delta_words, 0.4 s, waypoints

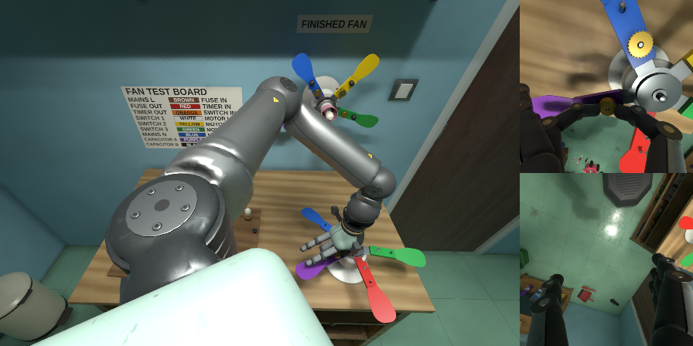R 538 331 -120, 0 100 0, -44 0 90, 126, tips 0 -75 145, 23 74 147, 0 74 147, -23 74 147. L 235 666 352, -6 100 0, 99 6 13, 17, tips 0 19 129, 23 -103 128, 0 -15 129, -23 -101 131. Base. Head 64 42. Camera 783, 0 67 74, 100 0 0

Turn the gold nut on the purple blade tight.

R right 0 tipaway 0 L left 1 down 2 away 3 cw 53 close 15t500486492i500500500m500520488r500498499 B500500500
